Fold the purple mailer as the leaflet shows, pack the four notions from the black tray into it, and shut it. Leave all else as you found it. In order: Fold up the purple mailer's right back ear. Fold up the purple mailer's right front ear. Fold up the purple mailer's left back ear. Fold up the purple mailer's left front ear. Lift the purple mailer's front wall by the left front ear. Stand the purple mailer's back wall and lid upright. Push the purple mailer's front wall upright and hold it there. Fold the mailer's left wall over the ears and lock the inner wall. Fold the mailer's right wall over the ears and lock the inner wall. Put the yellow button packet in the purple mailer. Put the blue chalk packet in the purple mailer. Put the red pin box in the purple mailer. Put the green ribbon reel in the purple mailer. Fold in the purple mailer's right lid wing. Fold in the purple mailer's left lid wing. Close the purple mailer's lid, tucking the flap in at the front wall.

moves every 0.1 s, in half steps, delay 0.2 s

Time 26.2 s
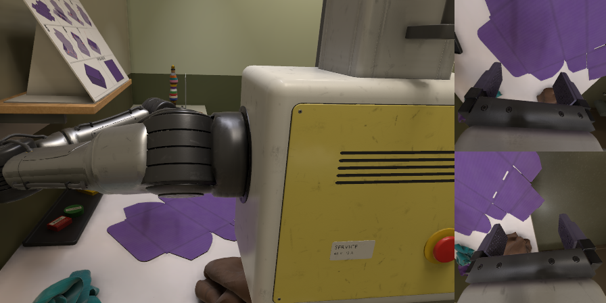C519 R544580461500600500599500512094e625542456 L459591446500600500599500512094e402561389

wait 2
L503504503504500499500
L510512508511502498500e503516494
L515518511517502498500e506530492
L521522514524502497500e508538488
L523522514529502496500e507544480
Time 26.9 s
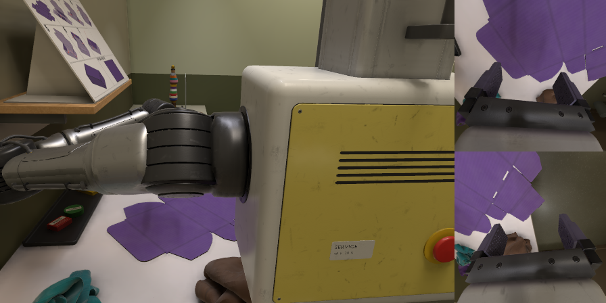C519 R544580461500600500599500512094e625542456 L461593447501600505599498511094e403564388

L525522515533502494500e508548476
L525516515537502493500e510552469
L523510514540500493500e509550465
L519504512538500495500e509546462
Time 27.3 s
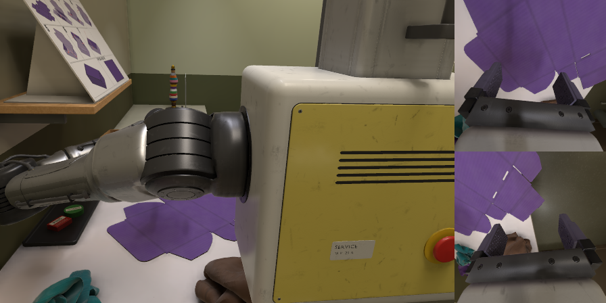C519 R544580461500600500599500512094e625542456 L465597449504597524599494509094e404572385

L514500509536500495500e509540462
L510494505531498496500e509536462
L507494502527498497500e509530468
L504494502520500498500e507522475
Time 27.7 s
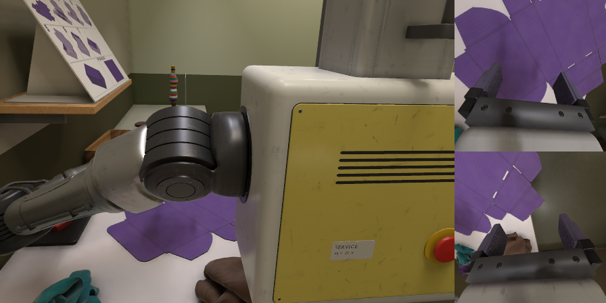C519 R544580461500600500599500512094e625542456 L469598452509585552599486506094e407583375

L500496500513500499500
L500496500
hold
hold
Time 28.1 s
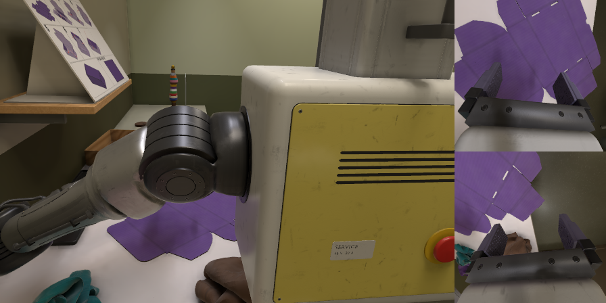C519 R544580461500600500599500512094e625542456 L470597452509577563599485504094e407586371

hold
L500500500
R500494500 L500494500
R500484500e500484500 L500484500e503486500
R500472500e500472500 L500474500e501474499
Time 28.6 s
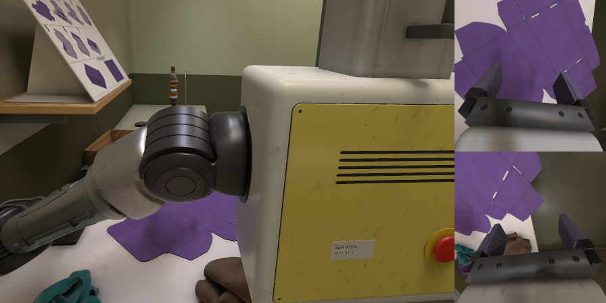C519 R544580461500600500599500512094e625541456 L470597452509577563599485504094e407586372

R500464500e500464500 L499464501e501464499
R500458500e500458500 L500458500e500460500
R500448500e500452500 L500448500e500454503
R500448500e500452500 L500448500e498452504
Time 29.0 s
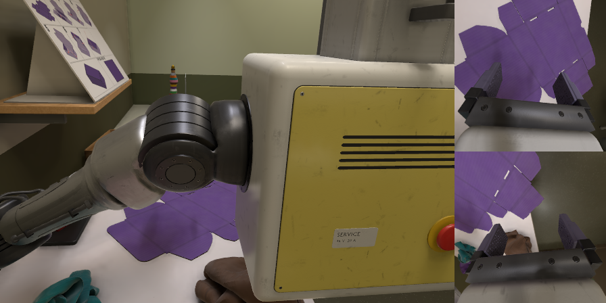C519 R544573461500600500599500512094e625534456 L470590452509577563599485504094e408579372

R500454500e500456500 L500454500e499456501
R500458500e500458500 L500458500e500458500
R500460500e500458500 L500458500e500458500
R500458500e500458500 L500458500e500458500
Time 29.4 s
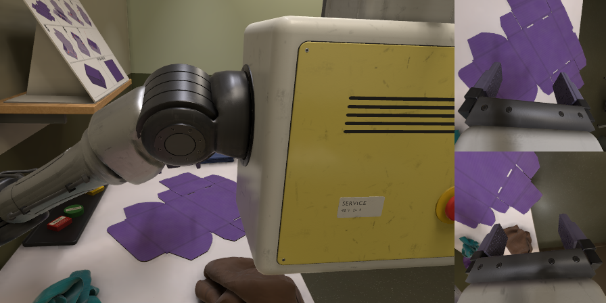C519 R544562461500600500599500512094e625524456 L470579452509577563599485505094e408569372

R500460500e500460500 L500460500e500460500
R500462500e500460500 L500462500e500460500
R500460500e500460500 L500460500e500460500
R500458500e500460500 L500460500e500460500
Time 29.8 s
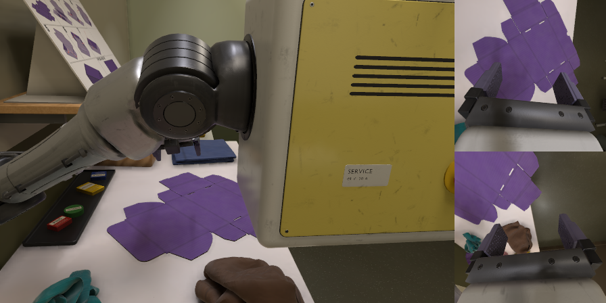C519 R544554461500600500599500512094e625515456 L470570452509577563599485505094e407560372

R500462500e500462500 L500462500e501462499
R500460500e500460500 L500460500e500460500
R500458500e500458500 L500458500e500458500
R500458500e500458500 L500458500e500458500
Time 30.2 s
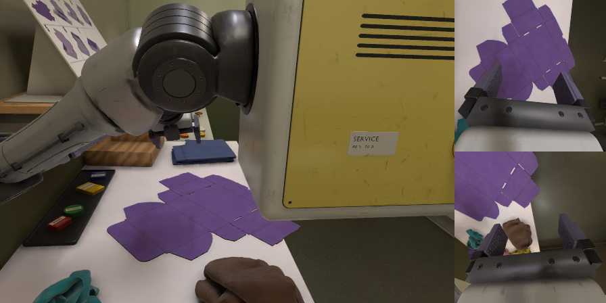C519 R544545461500600500599500512094e625506456 L470562452509577563599485505094e408552372

R500460500e500458500 L500460500e500458500
R500462500e500460500 L500462500e500460500
R500460500e500460500 L500460500e500460500
R500460500e500460500 L500460500e500460500
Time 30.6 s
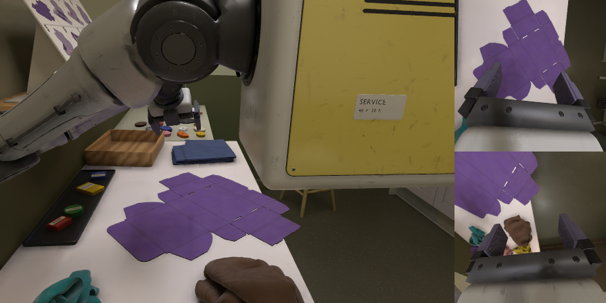C519 R544536461500600500599500512094e625497456 L470553452509577563599485504094e407543372

R500462500e500462500 L500460500e500460500
R500462500e500462500 L500460500e500460500
R500464500e500462500 L500464500e501462499
R500470500e500466500 L500472500e502464496
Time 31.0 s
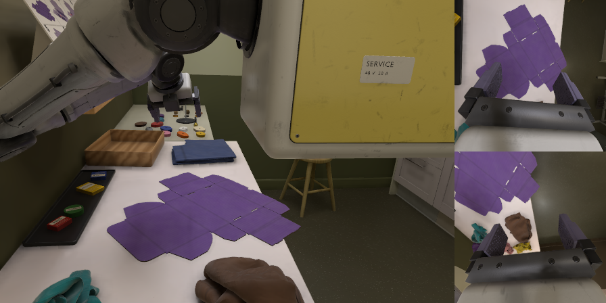C519 R544528461500600500599500512094e625489456 L470544452509577563599485505094e407534372

R500482500e500476500 L500482500e500474494
R500492500
hold
hold
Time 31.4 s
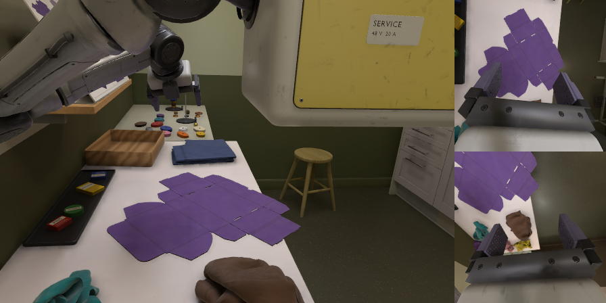C519 R544522461500600500599500512094e625484456 L470539452509577563599485505094e408529371

hold
hold
hold
L501504499
L507516499497498500500
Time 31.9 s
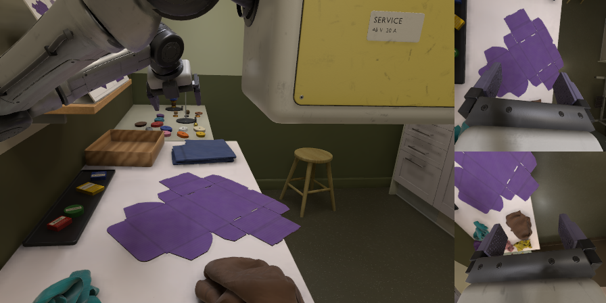C519 R544522461500600500599500512094e625484456 L470539452509577563599485504094e408529372

L516536496494498500500e521530500
L526556493490498501500e533546497
L535574485487496501500e544560495
L546588477484494501500e557570491
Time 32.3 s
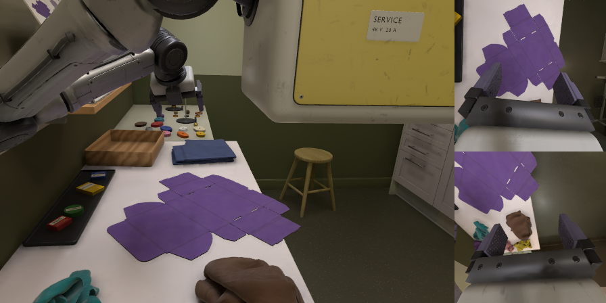C519 R544522461500600500599500512094e625484456 L472544452509579561599485506094e410532372

L557602467482494501500e570578485
L570608458480496502500e583582476
L579608444479496503500e594582466
L588602433476494503500e602578458
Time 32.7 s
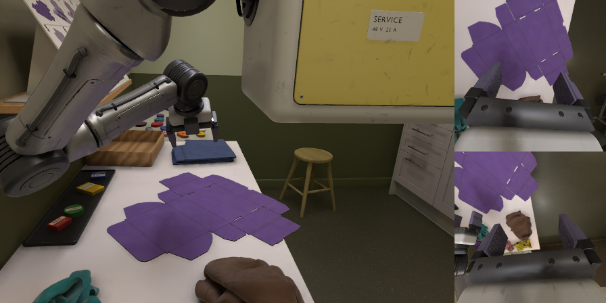C519 R544522461500600500599500512094e625484456 L485568445505587549598487512094e426551368

L596596424476494503500e610572451
L600584420476496503500e613562446
L599570415477496505500e613548443
L596554418479496503500e607536443
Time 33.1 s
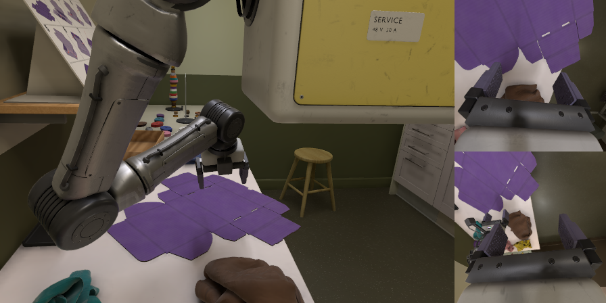C519 R544522461500600500599500512094e625484456 L505588429502594533598492517094e449566357

L589538422481498503500e602526445
L578526431484498504500e589516452
L566516442486498502500e574508460
L552510456489498502500e558504469
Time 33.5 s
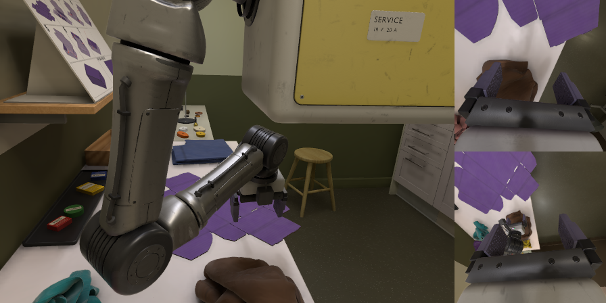C519 R544522461500600500599500512094e625484456 L524597413498598520598498520094e471572346

L535504470493498501500e541502479
L518500484e522500488
hold
hold
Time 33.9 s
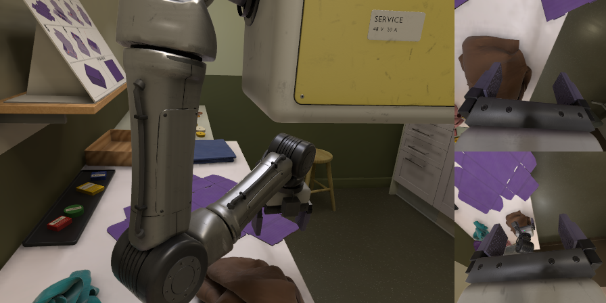C519 R544522461500600500599500512094e625484456 L532599406497599514598500522094e479573341

hold
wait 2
R500502500
R500506500499498501500
R499512499500498503500e499520499
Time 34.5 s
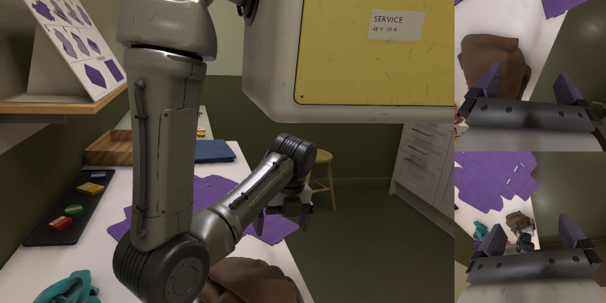C519 R544522461500600500599500512094e625484456 L532599405497599514598500522094e480573341

R497520500498498504500e503530497
R496526498500496506500e504534496
R496530498498494507500e503540494
R497534497498494507500e508554490
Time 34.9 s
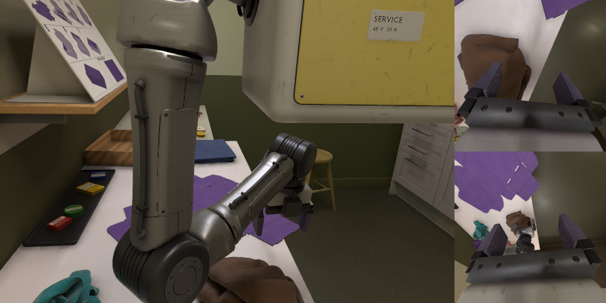C519 R544525461498600499599502513094e626489456 L532599405497599514598500522094e480573341

R497542497500494508500e508560488
R497548494498494510500e509564483
R499552493498494510500e511568479
R500554492498496510500e511574474
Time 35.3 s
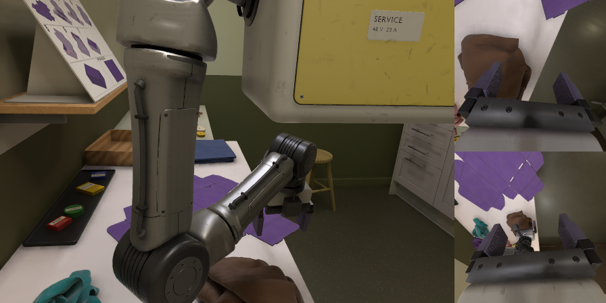C519 R543533460492600498598509518094e628502453 L532599405497599514598500522094e480573341

R502560490499496511500e511578468 L500502500
R505564490499496511500e514578462
R509566489501498510500e516582455
R513568485500498508500e515582448
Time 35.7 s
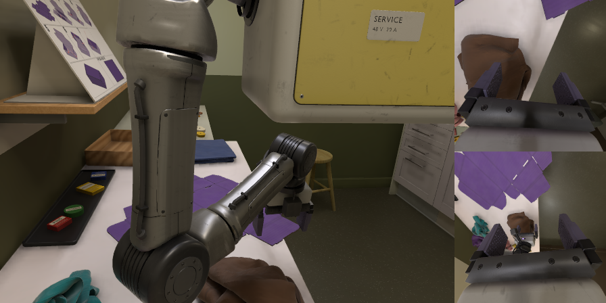C519 R543546458484599496596516521094e630518447 L532599406497599514598500522094e480573341

R515572481501498507500e517580441
R519574480501500507500e519578434
R524576476503502506500e520576427
R530576473e520570424
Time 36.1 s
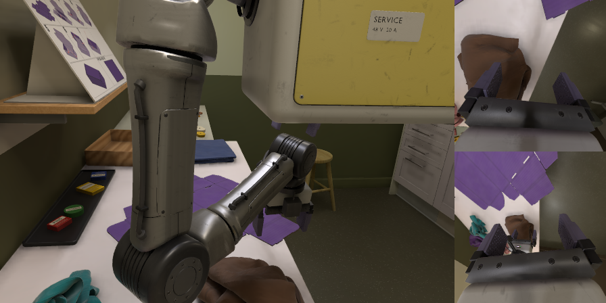C519 R546561455478597496595523523094e634535434 L532599406497599514598500522094e480573341

R534574472501502501500e522564420
R538574468503502500500e522558415
R543574464503502497500e522552412
R546572461502504496500e522544412
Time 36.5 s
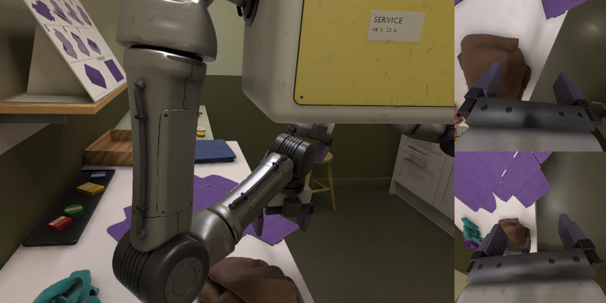C519 R553577449475597498595525521094e639549417 L532599406497599514598500522094e480573341

R549568458502504493500e522536412
R553564454503502492500e521530410
R555560453502502490500e521524413
R553556451501502489500e519518417
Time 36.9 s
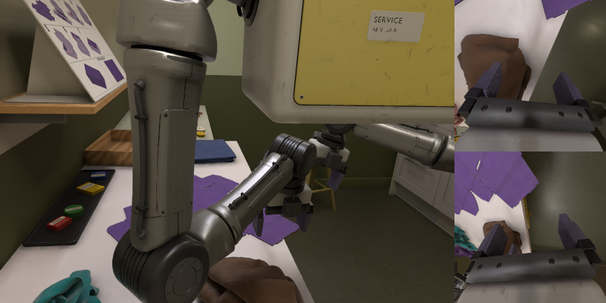C519 R561590442478598499596522520094e642556403 L532599406497599514598500522094e480573341

R552550453501500489500e518512422
R552546453501500489500e518508427
R552540456501500489500e517504433
R549534458501498489500e514500438
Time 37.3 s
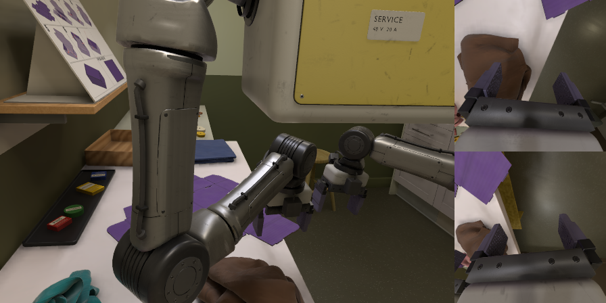C519 R573603431485599500597514519094e646560384 L532599405497599514598500522094e480573341

R543528461501498489500e511496444
R537524463499498490500e511496452
R534520469499498493500e509496459
R528516474499500493500e507496466
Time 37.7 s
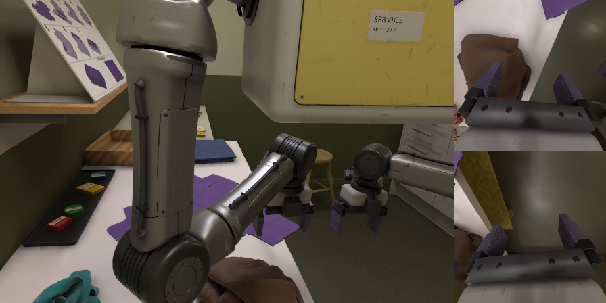C519 R584611421495600501598505520094e650560368 L532599405497599514598500522094e480573341

R522510480500500494500e505496476
R513508485499498496500e504498483
R509504492
hold
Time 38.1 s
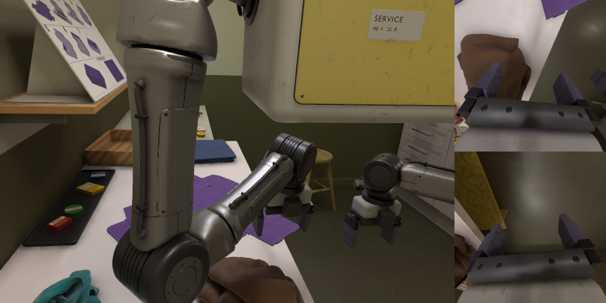C519 R590614416499600500598501521094e652559362 L532599405497599514598500522094e480573341

hold
hold
B500500501
B501500505
B503500510
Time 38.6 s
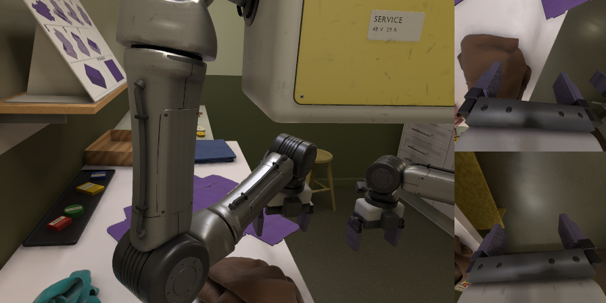C519 R591614415500600500598500522094e652559362 L532599405497599514598500522094e480573340

B505500515
B507500521
B509500526
B510499531
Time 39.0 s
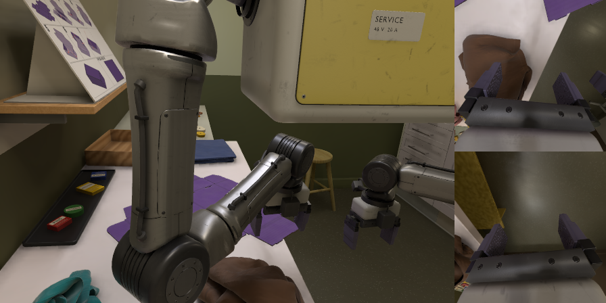C519 R588614418500600500597500525094e651559369 L530599406497599514597500525094e480573340

B512499536
B515499542
B517498546
B519497550
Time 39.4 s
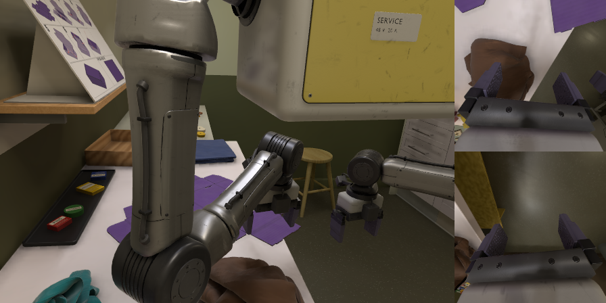C519 R581614427500600500594500534094e648559385 L524599409495599513594500534094e481573338

B522496555
B524494559
B527493563
B529491566
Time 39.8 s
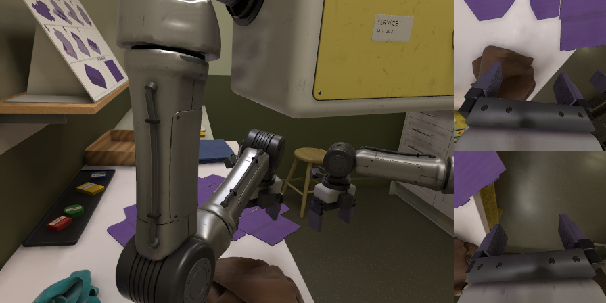C519 R568614440500600499587500549094e641559411 L515599414493599512587500549094e484573337

B531488569
B533485573
B535482576
B537479578
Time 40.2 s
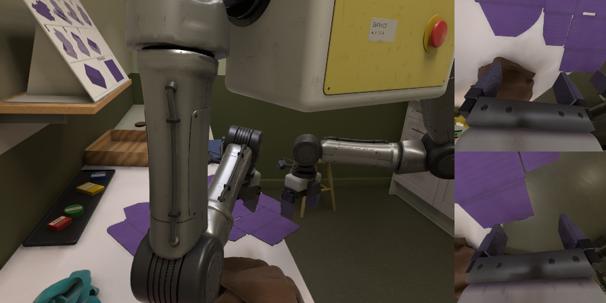C519 R553614455500600500578500563094e632559435 L505599420491599511578500563094e487573339

B538476580
B537472582
B537469584
L503500500 B536466586
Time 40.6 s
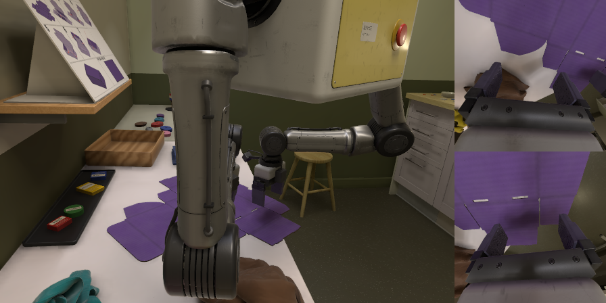C519 R529614476500600500558500581094e607559482 L492599430489599509558500581094e498573347

B535462587
B533459587
B530457587
B527456587
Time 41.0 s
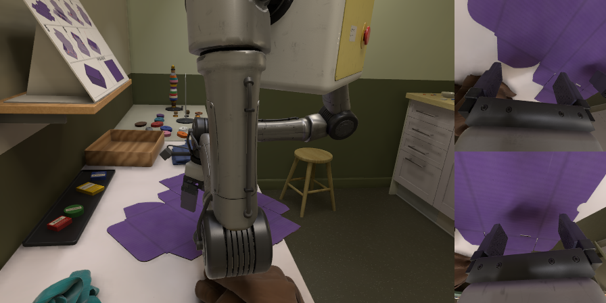C519 R506614492500600500536500593094e581559519 L482599438487599505535500593094e510573360

B524454587
B521453586
B517453585
B513454584
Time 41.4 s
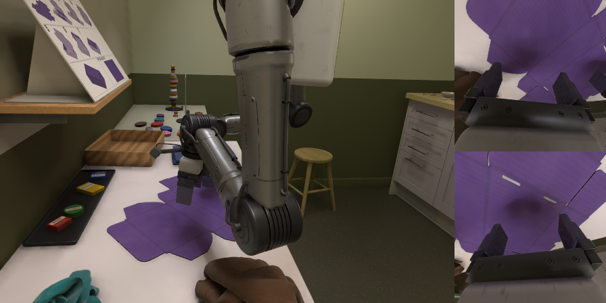C519 R485614504500600500510500599094e551559549 L476599445486599502510500599094e523573378

B510455582
B507457580
B505459578
B502461575
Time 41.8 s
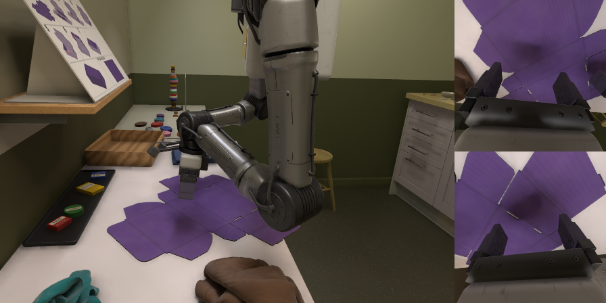C519 R469614510500600500485500599094e522559570 L475599452486599498485500599094e537573397

B499464572
B497467569
B496470566
B495473562
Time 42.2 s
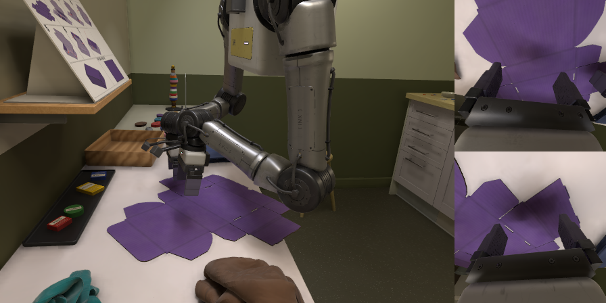C519 R457614512501600500463500593094e497559581 L476599456487599495463500593094e550573416

B495476558
B494479554
B494482550
B494485545
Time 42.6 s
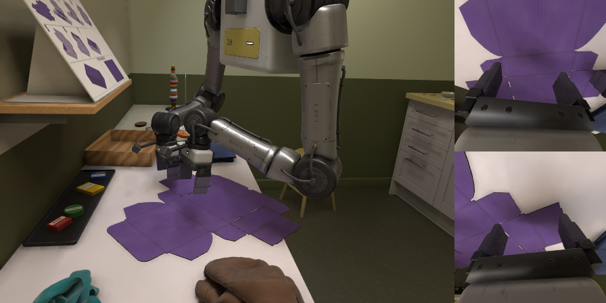C519 R450614509501600500447500585094e478559585 L479599457488599493447500585094e559573431

R499500499 B494487540
B495489535
B496491530
B497493525
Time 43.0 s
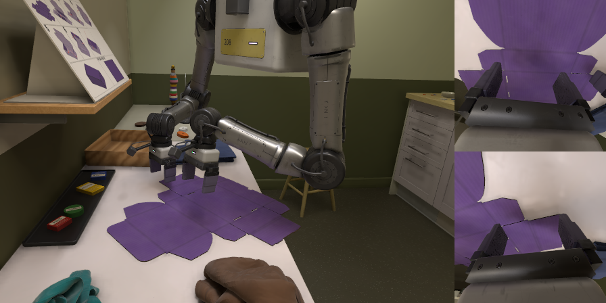C519 R448614505501600500436500577094e466559584 L483599458489599491436500577094e565573442

B497495520
B497496515
B499497509
hold
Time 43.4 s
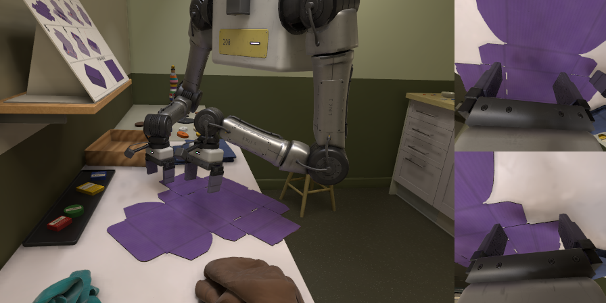C519 R447614503501600500431500572094e460559583 L485599458489599490431500572094e568573447

hold
hold
hold
hold
